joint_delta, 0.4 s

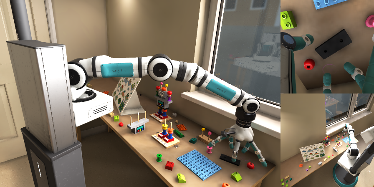R joints 53 77 39 0 64 -59, 497 -589 56, 0 0 -100, 100 10 0, 79, tips 0 -54 147, 112 -36 129, 26 36 146, -25 35 145, -113 -36 129. Torso joints 686. Base. Camera -355 -721 619, 71 61 -35, 66 -75 1

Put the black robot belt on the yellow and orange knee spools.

R500508497502494500476t500517491i500500500m494491489r506492488l501500501 B500500500
